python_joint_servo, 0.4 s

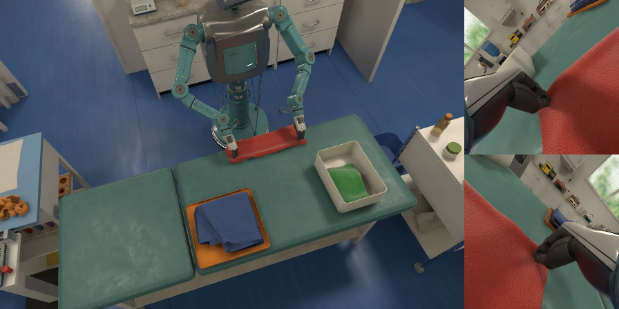R joints 60 34 -92 81 1 -46 91, 583 -187 719, 22 0 -97, 97 0 22, 0, tips 13 43 123, 21 47 125, 6 48 125. L joints 36 30 -52 81 0 -45 58, 585 208 719, 22 0 -98, -98 0 -22, 0, tips 15 -44 123, 22 -48 125, 7 -47 124. Torso joints 292. Base. Camera 1550 -379 2253, -54 10 -84, 28 96 -7
right.servo_j([1.040, 0.596, -1.603, 1.410, 0.017, -0.810, 1.589])
right.gripper.move(0.000)
right.move_thumb(0.013, 0.043, 0.123)
right.move_index(0.021, 0.047, 0.125)
right.move_middle(0.006, 0.048, 0.125)
left.servo_j([0.634, 0.522, -0.912, 1.406, -0.002, -0.779, 1.012])
left.gripper.move(0.000)
left.move_thumb(0.015, -0.044, 0.123)
left.move_index(0.022, -0.048, 0.125)
left.move_middle(0.007, -0.047, 0.124)
torso.move(0.292)
base.move(0.000, 0.000, 0.000)

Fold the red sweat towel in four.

right.servo_j([1.053, 0.561, -1.597, 1.332, 0.042, -0.767, 1.566])
right.move_thumb(0.019, 0.071, 0.109)
right.move_index(0.019, 0.028, 0.114)
right.move_middle(0.005, 0.038, 0.119)
left.servo_j([0.654, 0.502, -0.914, 1.360, 0.008, -0.759, 1.000])
left.move_thumb(0.019, -0.071, 0.109)
left.move_index(0.018, -0.028, 0.114)
left.move_middle(0.005, -0.039, 0.119)
